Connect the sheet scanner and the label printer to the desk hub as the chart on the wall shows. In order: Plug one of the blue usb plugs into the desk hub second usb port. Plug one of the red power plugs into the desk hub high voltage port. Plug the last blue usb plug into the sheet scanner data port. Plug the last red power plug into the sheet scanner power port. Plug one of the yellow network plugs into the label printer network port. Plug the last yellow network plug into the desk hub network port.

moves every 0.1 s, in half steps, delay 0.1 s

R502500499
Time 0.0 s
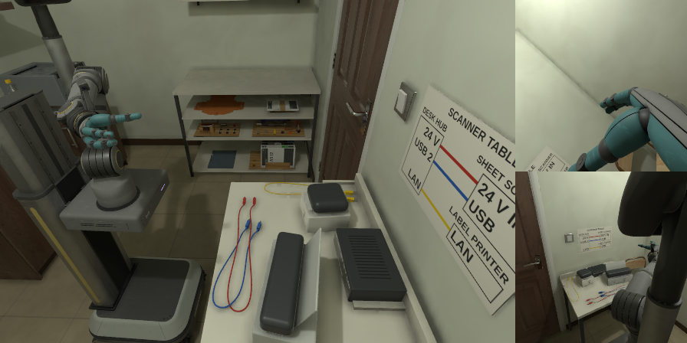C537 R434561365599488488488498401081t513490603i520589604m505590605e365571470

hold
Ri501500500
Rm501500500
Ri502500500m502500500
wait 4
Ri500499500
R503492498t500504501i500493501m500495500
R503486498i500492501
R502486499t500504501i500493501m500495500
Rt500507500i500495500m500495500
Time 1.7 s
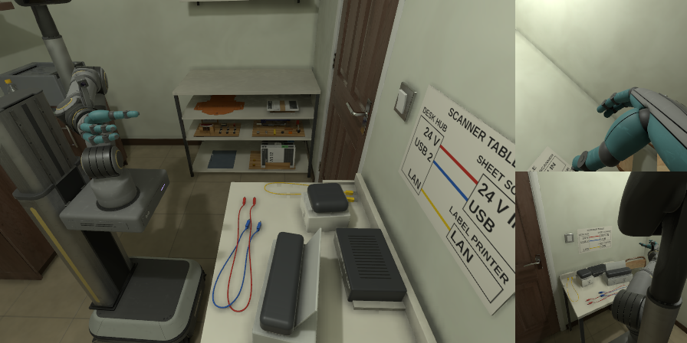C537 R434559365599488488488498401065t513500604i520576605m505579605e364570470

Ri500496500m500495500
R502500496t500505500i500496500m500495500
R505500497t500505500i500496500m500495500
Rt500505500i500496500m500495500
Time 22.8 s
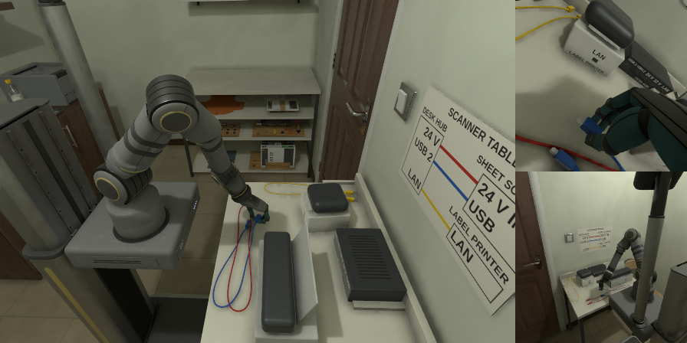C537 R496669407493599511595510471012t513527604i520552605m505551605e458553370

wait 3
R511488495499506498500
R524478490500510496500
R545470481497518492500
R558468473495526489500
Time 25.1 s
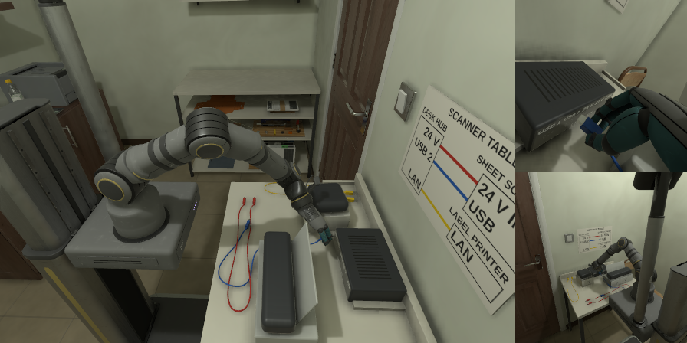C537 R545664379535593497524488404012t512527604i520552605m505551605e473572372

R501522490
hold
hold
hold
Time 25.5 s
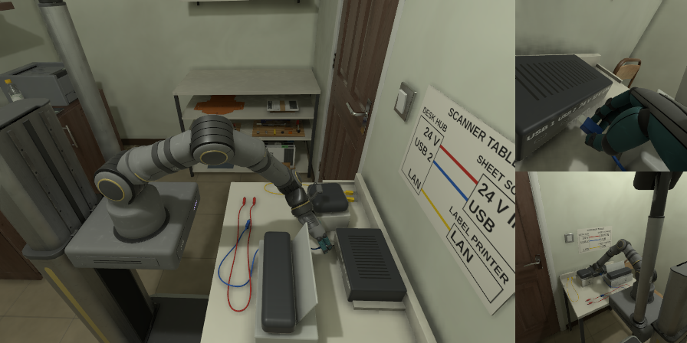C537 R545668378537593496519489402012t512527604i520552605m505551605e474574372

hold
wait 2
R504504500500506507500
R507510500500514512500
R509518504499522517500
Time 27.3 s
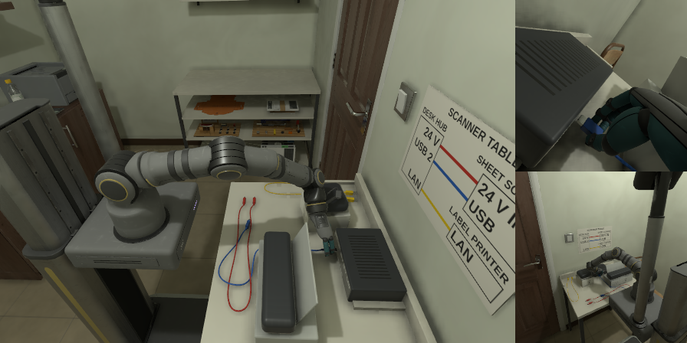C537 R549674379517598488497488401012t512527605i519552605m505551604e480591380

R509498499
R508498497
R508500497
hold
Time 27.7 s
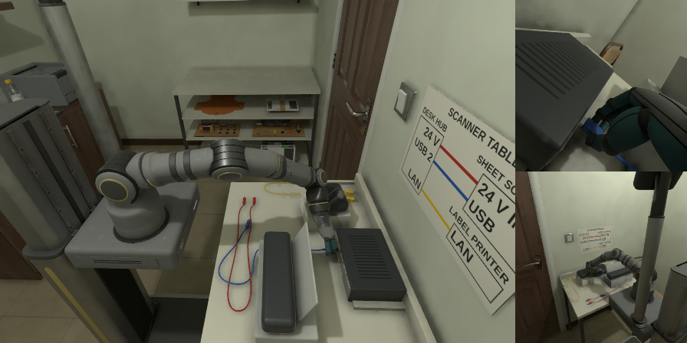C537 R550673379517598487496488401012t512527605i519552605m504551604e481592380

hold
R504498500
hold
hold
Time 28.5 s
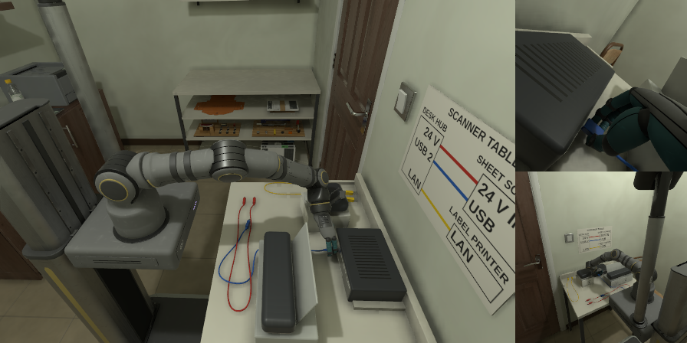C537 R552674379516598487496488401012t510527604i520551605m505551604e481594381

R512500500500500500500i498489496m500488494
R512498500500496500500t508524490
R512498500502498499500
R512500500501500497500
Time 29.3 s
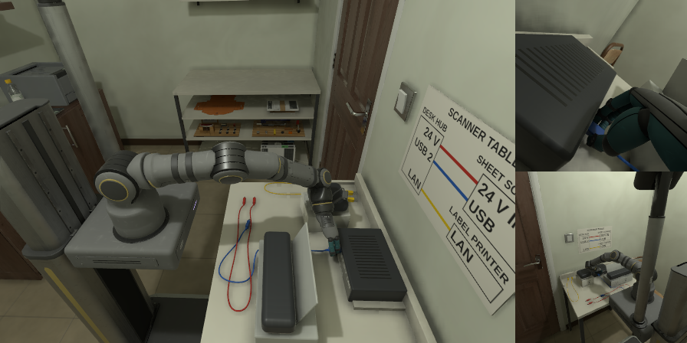C537 R553673379516598487496488401011t510527604i519551605m505551604e481595382

R508502497501500497500
hold
hold
R511500498t509524490
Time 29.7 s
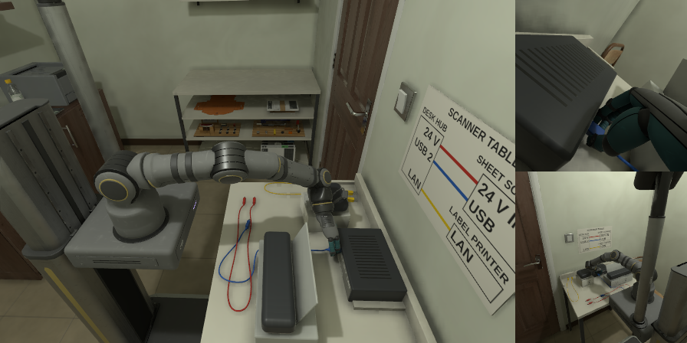C537 R553673379516598488496488401011t510527604i519551605m505551604e481595382

hold
hold
hold
R502500499
R494500499
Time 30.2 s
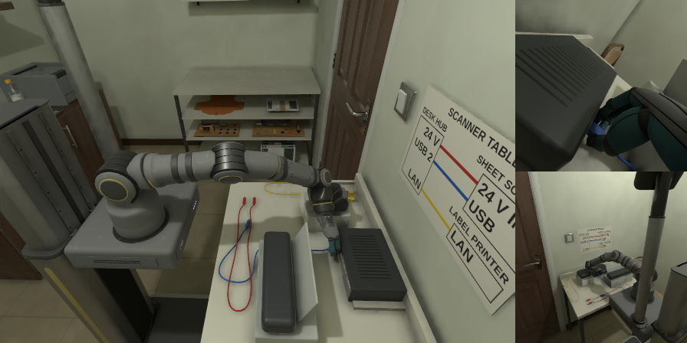C537 R553673379516598488496488401011t510527604i519551605m505551604e481595382

R493500500
hold
hold
hold
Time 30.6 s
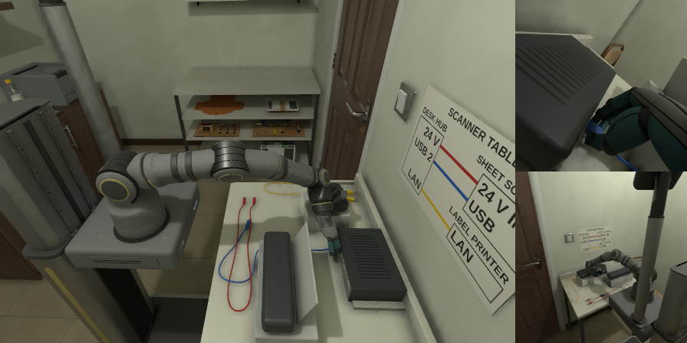C537 R552673379517598488496488401012t513527604i519551605m506551604e481593381

hold
R499502498
hold
hold
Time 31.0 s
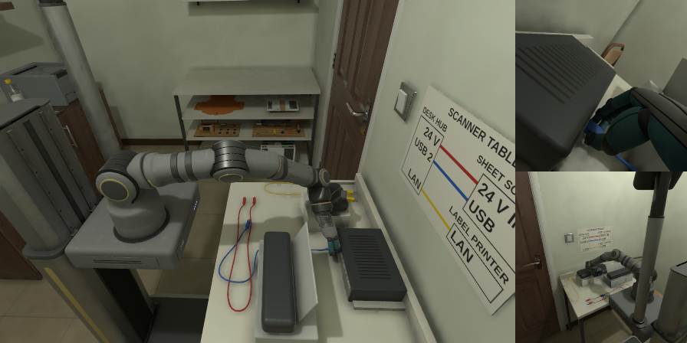C537 R552674379517598488496488401012t513527605i519551605m506551604e481593381

hold
Rt503513496i499494498m499494498
Rt499500500i500499500m500499500
R500500500t500499500i500501500m500501500
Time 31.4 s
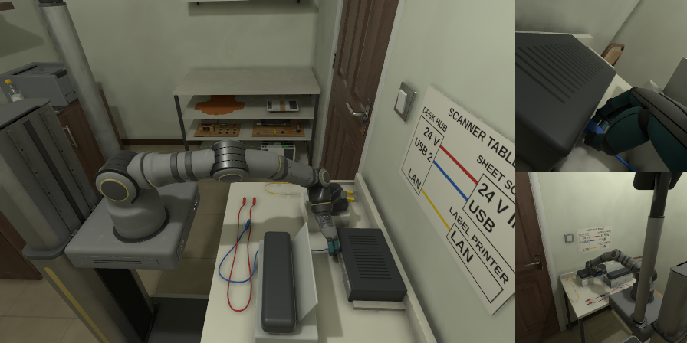C537 R552674379517598488496488401013t513526605i519552605m506551604e481593381

R500498500t500499500i500502500m500502500
R497484502500498500500t501499500i500502500m500502500
R490468504500496500500t501498500i500503500m500502500
R479450511501488502500t501497500m500502500
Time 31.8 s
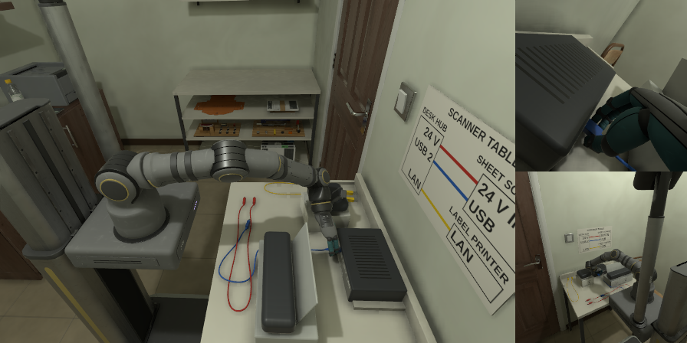C537 R552672379517598488497488401018t513524605i520555605m506554605e480591381

R467442518501478502500t500497500
R454444529500466504500
R444452535500460504500m500501500
R440464540500456504500e465424477
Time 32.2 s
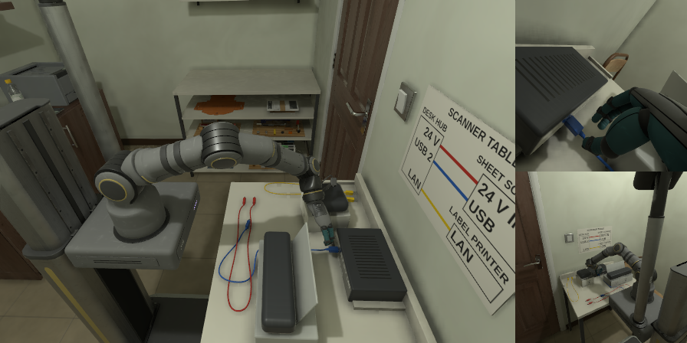C537 R545662384517598491515488402022t513522605i520556605m506555605e476576377

R439470543500456504500t499500500
R440478547500456504500m500501501
R439482550500456504500
R440488552500454504500
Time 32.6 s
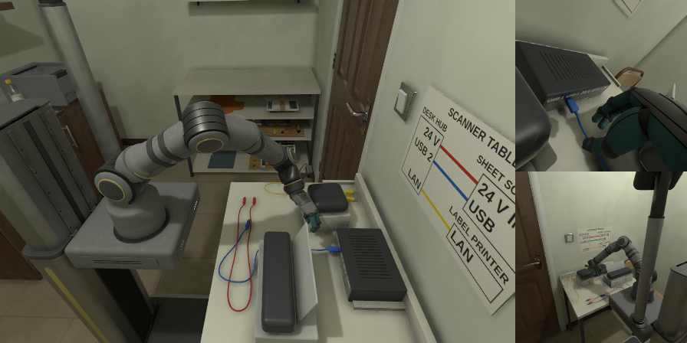C537 R534658392517598496541489409023t513521605i520556605m506557605e470565374

R441492553500454504500
R442496558499454506500
R441500560499456506500
R442504562500456507500
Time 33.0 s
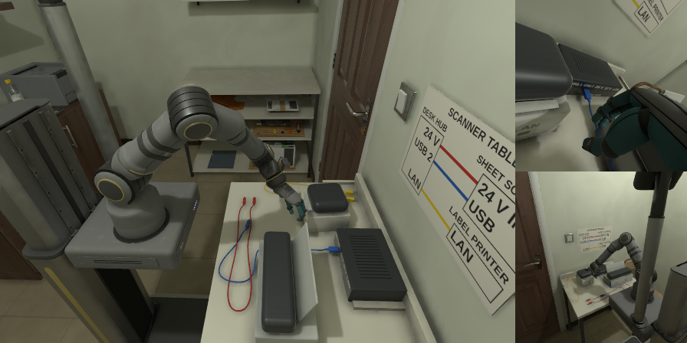C537 R523657403515599500565490424023t513521605i520556605m506557606e465559376

R443506564501454506500
R443508564501454506500e490488506
R443510567500454504500
R444514568500456504500
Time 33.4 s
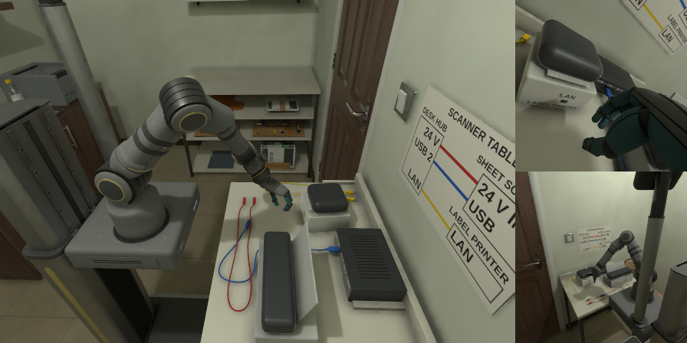C537 R513658414512599503583492445023t513521605i520556605m506557606e462556377

R445516570500456507500
R445516570500456507500
R445516570503454508500
R445520570503454508500
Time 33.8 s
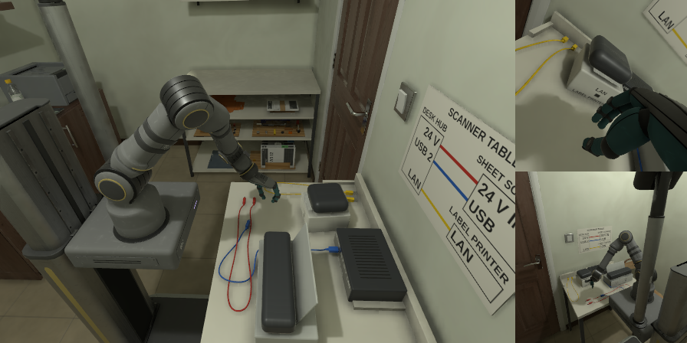C537 R503661427507600506595495470023t513521605i520556605m506557606e463556381

R449522565503458508500
R453528558501462506500
R463530547503470505500e522526512
R474532533502478503500
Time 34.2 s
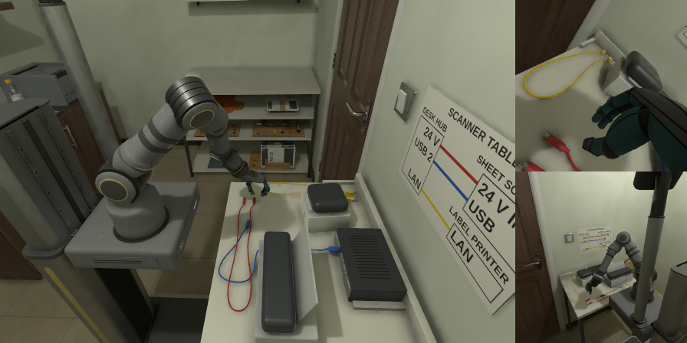C537 R495666438501600508600499493023t513521605i520556605m506557606e465559384

R485530521501486502500
R494520509
R498510504
hold
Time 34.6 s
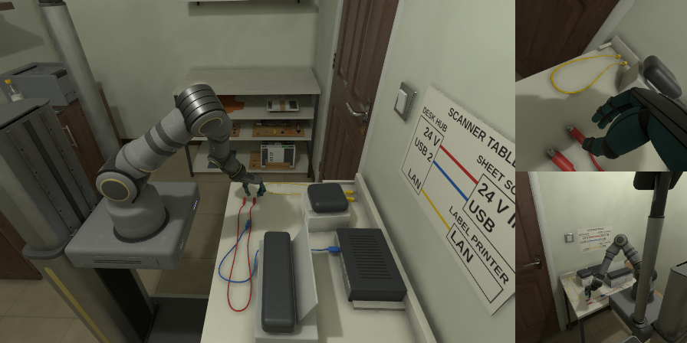C537 R493670441500600508600500499023t513521605i520556605m506557606e468562385

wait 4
R502498496
hold
hold
R502498499
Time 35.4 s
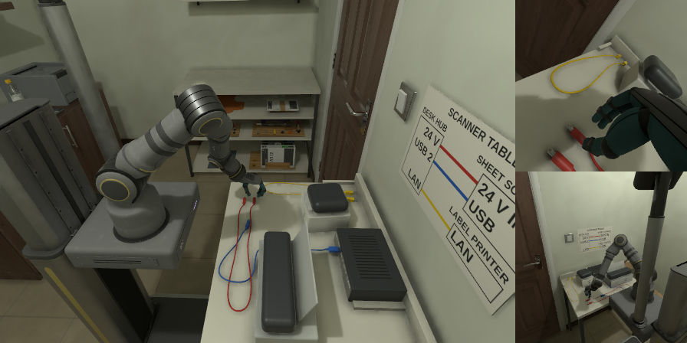C537 R493670441500600508600500499023t513521605i520556605m506557606e468562385

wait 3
R502518499
R502536499503500501500
R502542499
R501534497
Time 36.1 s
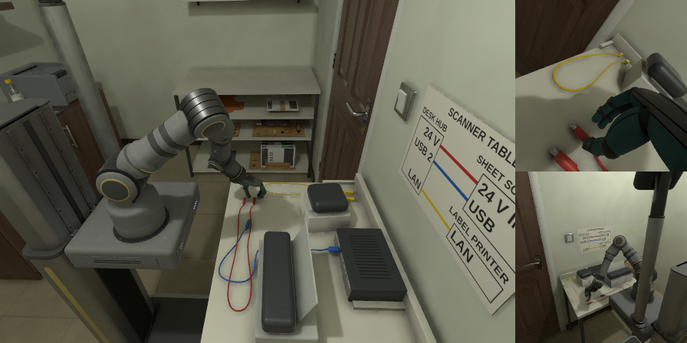C537 R493675441500600509600500499023t513521605i520556605m506557606e470566386

R499524498
R499520498
R502516499
R502512499
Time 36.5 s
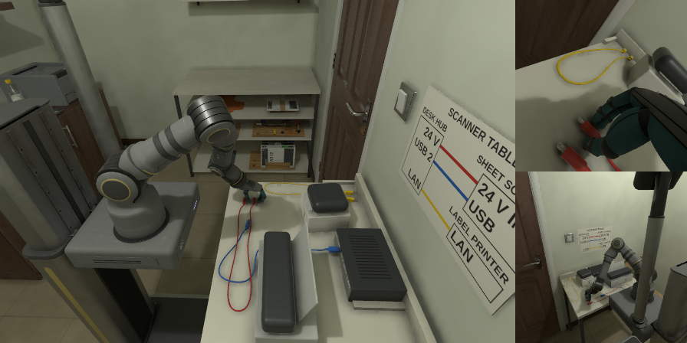C537 R493679441500600509600500499022t513521605i520556605m506556605e472569387

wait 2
Rt500501500
Rm499502501
hold
Rt500501499
hold
R499504498t501504500i500498500m500499501
Rt500504500i500496500m500497501
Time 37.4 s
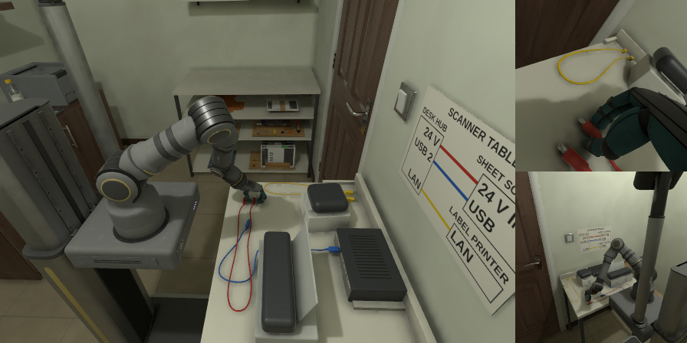C537 R493679441500600509600500500021t512523604i520556605m505556604e472570388

hold
Rt500504500i500496500m500496500
Rt500504500i500496500m500496500
Ri500496500m500496500
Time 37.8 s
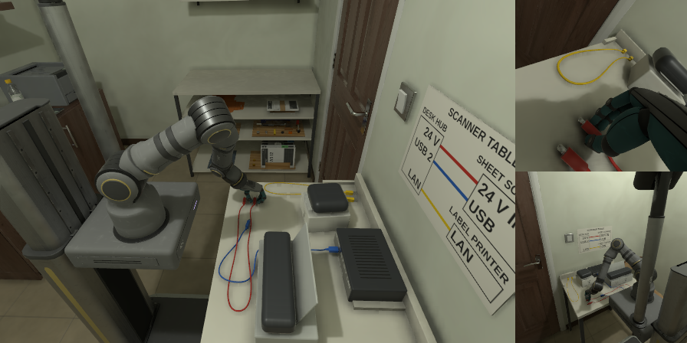C537 R493679441501600509600500499012t513527604i520551605m505553605e472570388

Rt500504500i500496500m500496501
Rt500499500i500501500m500496501
Rm500496501
Rt500505499i500497499m500499500
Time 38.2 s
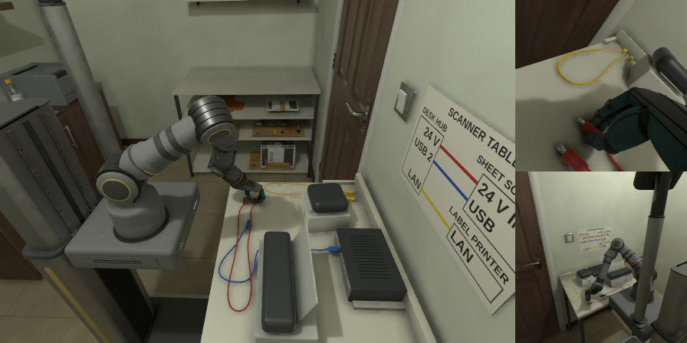C537 R493679441501600509600500499011t513527605i520551605m505549605e472569388

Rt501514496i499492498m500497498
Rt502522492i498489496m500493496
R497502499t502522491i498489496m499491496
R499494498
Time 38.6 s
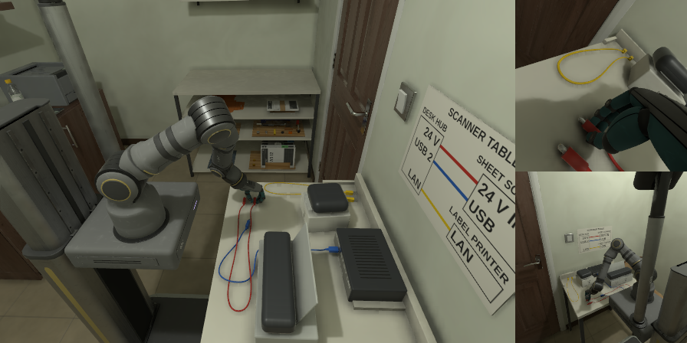C537 R493679441500600509600500499007t513530604i520549605m505549604e472570388

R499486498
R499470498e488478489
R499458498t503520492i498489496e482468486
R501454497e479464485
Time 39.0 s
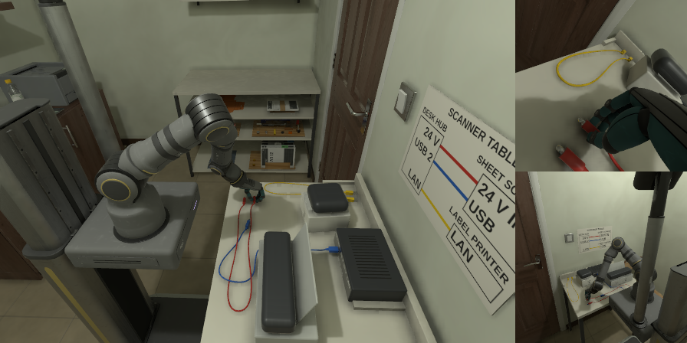C537 R493675441500600509600500499000t513536602i519546604m504547604e471566386

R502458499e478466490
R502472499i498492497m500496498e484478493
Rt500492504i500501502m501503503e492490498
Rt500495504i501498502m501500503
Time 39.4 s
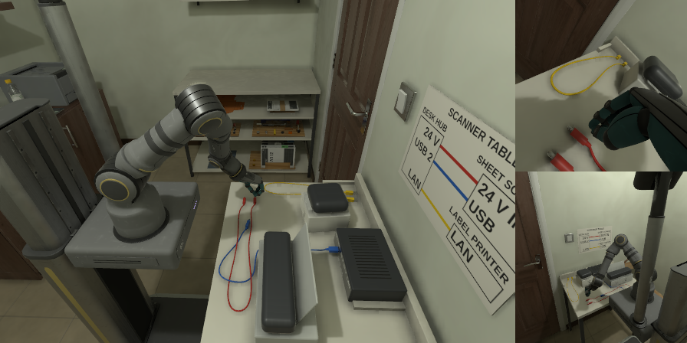C537 R493669441500600509600500499000t513539602i519545605m504544603e468562385

Rt500497503i501497501
Rt500498501i500498500m500500501
R501492497t500491500i500508499m500507500
R499482498t500487500i500511499m500512500
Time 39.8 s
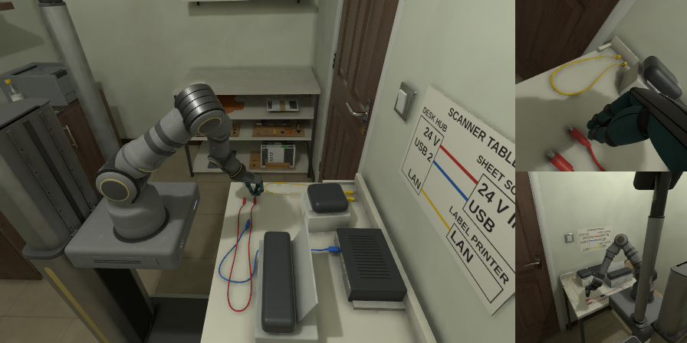C537 R493669441500600509600500499000t513534605i520544606m505546606e467562385

Ri500512499
R502492499
R502506499
R502514499
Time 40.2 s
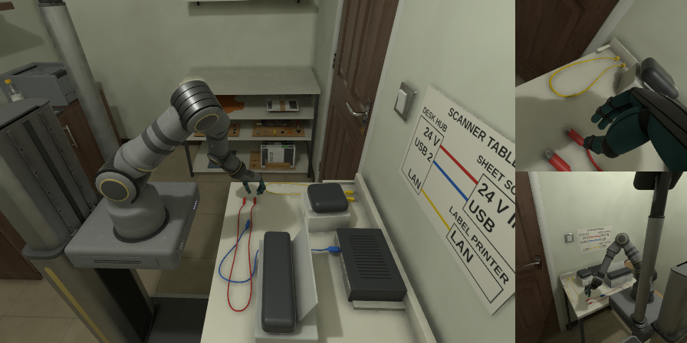C537 R493667441500600509600500499021t513523605i520556605m505556606e466560384

R499514498
hold
R501502497
hold
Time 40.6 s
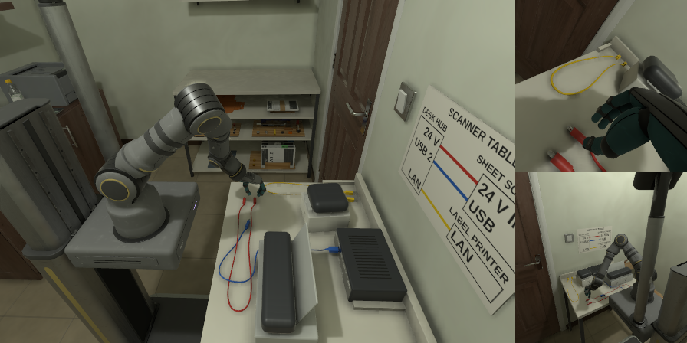C537 R493669441500600509600500499022t513522605i520556605m505557606e467562385

hold
R503520501500494500500
R504538500499490498500
R504544500
R502534499
